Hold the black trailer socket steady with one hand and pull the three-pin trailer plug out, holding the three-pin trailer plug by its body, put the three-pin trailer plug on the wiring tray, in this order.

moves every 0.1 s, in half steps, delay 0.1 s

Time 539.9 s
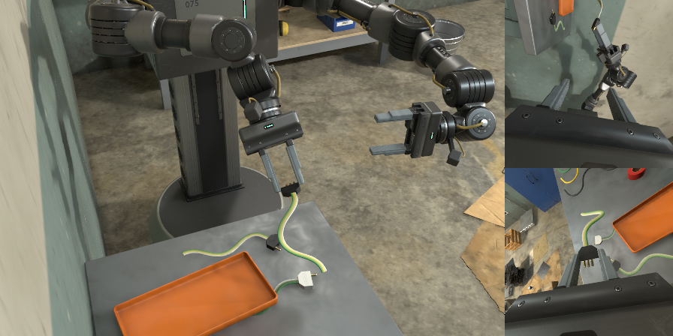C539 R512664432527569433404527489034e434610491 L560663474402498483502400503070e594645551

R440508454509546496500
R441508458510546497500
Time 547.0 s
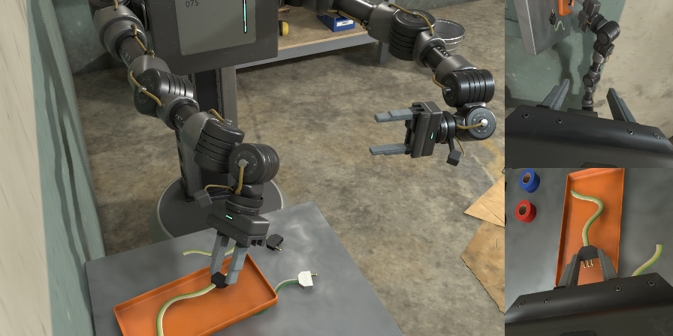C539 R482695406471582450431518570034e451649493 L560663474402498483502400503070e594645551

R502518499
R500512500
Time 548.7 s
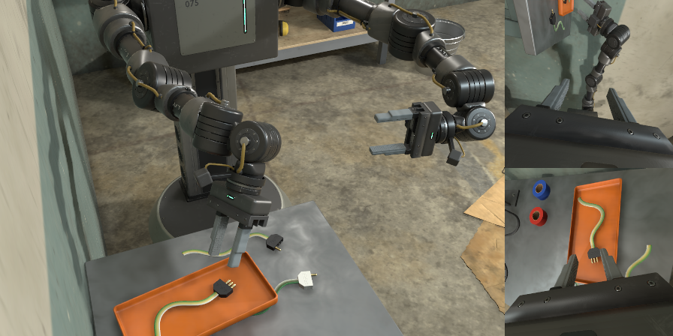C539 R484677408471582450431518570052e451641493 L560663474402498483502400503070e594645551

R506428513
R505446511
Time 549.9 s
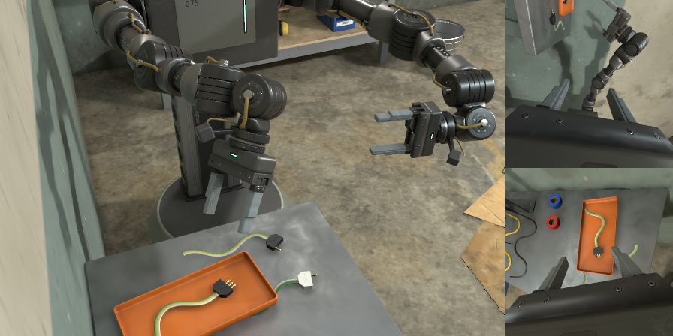C539 R485662411471582450431518570080e452633494 L560663474402498483502400503070e594645551

hold
hold
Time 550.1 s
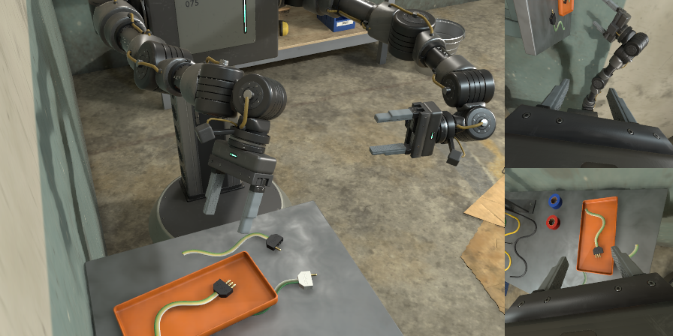C539 R485662411471582450431518570080e452633494 L560663474402498483502400503070e594645551

done
